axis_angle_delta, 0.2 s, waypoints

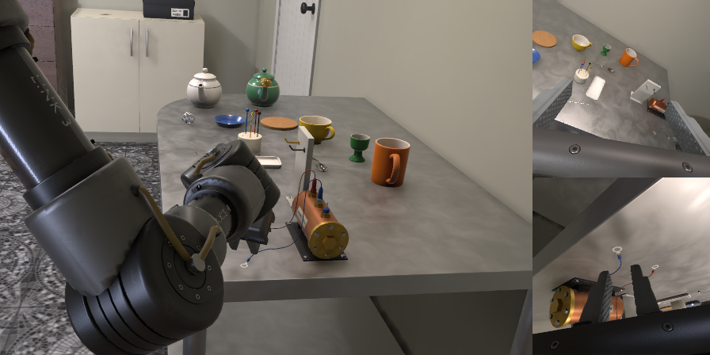R 508 -121 845, 49 41 -77, -65 76 0, 24. L 454 424 1209, 84 -37 -40, -26 -92 30, 110. Camera 72 -834 1298, 51 78 -37, 85 -52 8

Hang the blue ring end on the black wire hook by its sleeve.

right position: 0.6 0.5 -1.0; rotation: 0.35 0.27 -0.89 1.1; gripper: 2.0
left position: 0.0 0.0 0.0; rotation: 0.03 -0.05 1.00 0.2
